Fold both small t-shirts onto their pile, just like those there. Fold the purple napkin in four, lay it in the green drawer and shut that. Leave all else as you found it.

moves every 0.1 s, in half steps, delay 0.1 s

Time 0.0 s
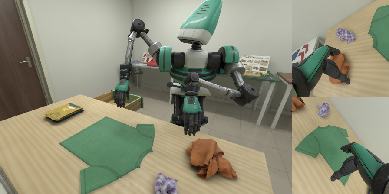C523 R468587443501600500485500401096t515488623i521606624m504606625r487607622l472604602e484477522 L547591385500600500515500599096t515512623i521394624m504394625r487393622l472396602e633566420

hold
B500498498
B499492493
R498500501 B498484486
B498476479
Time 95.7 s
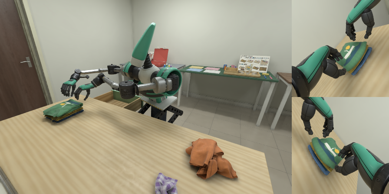C523 R347598501491592462499462408036t515522624i521572625m504572625r488573621l472575609e413565595 L377597484468592477582540542036t515479624i521428626m504428625r488427622l472426610e471566443

R518458499506506494500 L522460474507500496500e514456464
R521460497505506493500 L524462468506500494500e518454462
R524462498505506493500 L524462466506500494500e521454463
R524464498506504494500 L524466466506500494500e524460461
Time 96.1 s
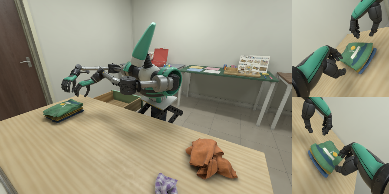C523 R351589501493594466493466406036t515522624i521572625m504572625r488573621l472575609e414563596 L381588479470594482583535543036t515479624i521428626m504428625r488427622l472426610e474556435

R523464496504504495500 L524468466504502495500e523468464
R521472497504504495500 L521476468504502495500e522472469
R517476497503504496500 L518478474e520478475
R511486499 L512486484
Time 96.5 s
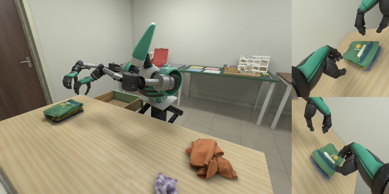C523 R356582501495595470489470405036t515522624i521572625m504572625r488573621l472575609e415562597 L386582471473595486584531544036t515479624i521428626m504428625r488427622l472426610e479549427

L504496495502500499500
hold
hold
R500498500
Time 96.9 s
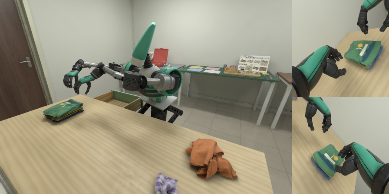C523 R357580501496595470488470405036t515522624i521572625m504572625r488573621l472575609e415561598 L388580469474596487585530544036t515479624i521428626m504428625r488427622l472426610e481548425

hold
R501496502
hold
hold
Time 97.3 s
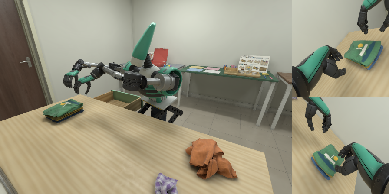C523 R357580501496595470488470405036t515522624i521572625m504572625r488573621l472575609e415561597 L388580469474596487585530544036t515479624i521428626m504428625r488427622l472426610e481548425

hold
R503492501 L503492501e498506501
R503478501e502488499 L503478501498500501500e497518504
R504462503e502474499 L502462503e500520512
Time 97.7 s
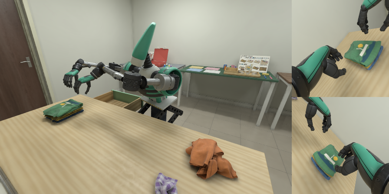C523 R357579501496595470488470405036t515522624i521572625m504572625r488573621l472575609e415561598 L388579470474596487585530544036t515479624i521428626m504428625r488427622l472426610e481548425

R504450503e503466496 L502450503e504510519
R504444503e501464493 L504444503e506500522
R503446501499500503500e501466493 L503446501e506496522
R499456498e501470493 L499456498e506490519
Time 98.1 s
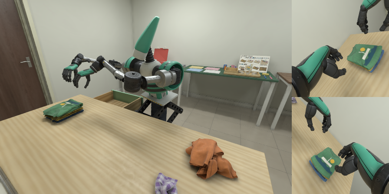C523 R358567501496595470488470406036t515522624i521572625m504572625r488573621l472575609e415554597 L388567470473595486585530544036t515479624i521428626m504428625r488427622l472426610e481550429

R499466498500500500500e501472493 L497466499e508486518
R499466498e501472493 L498466501e508484518
R500466500e500474491 L500464500e508486518
R500466500e501478490 L502466499e508490518
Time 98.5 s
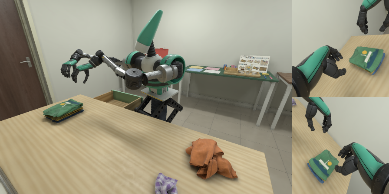C523 R357559501495595470488469406036t515522624i521572625m504572625r488573621l472575609e415548595 L388559470474595486585530544036t515479624i521428626m504428625r488427622l472426610e483547433

R500466500502500499500e500480488 L500466500e508492523
R499470498e501482486 L497472499e507496526
R499482498e502488487 L497482499e508504527
R499496498e500504488 L500496500e506516522
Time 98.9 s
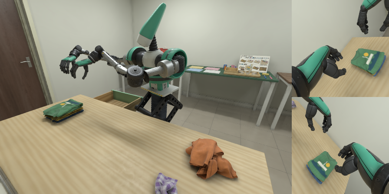C523 R357552501496595470488470405036t515522624i521572625m504572625r488573621l472575609e416544593 L388552469474595486585530544036t515479624i521428626m504428625r488427622l472426610e484546438

Le501516511
L499502498502500499500
R500496500
hold
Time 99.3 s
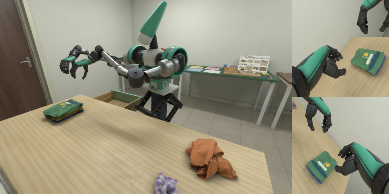C523 R357553501496595470488470405036t515522624i521572625m504572625r488573621l472575609e416544591 L387553469474596487585529544036t515479624i521428626m504428625r488427622l472426610e485548441

hold
B498505501
B496512505
B494519509
